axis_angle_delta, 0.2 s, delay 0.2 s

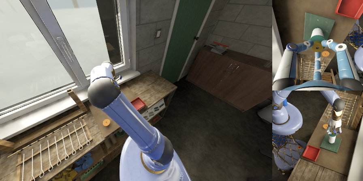R 531 136 181, 0 1 -100, -100 -4 0, 27, tips 0 -21 146, 18 10 146, -20 12 146. Base. Camera 15 125 742, 64 -22 -73, -32 -95 0

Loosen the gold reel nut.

position: 0.0 0.2 0.1; rotation: 0.01 0.00 1.00 22.4; gripper: 1.2; thumb: 0.0 1.2 -0.6; index: -1.7 -1.0 -0.9; middle: 1.7 -0.9 -0.9
base: 0.0 0.0 0.0
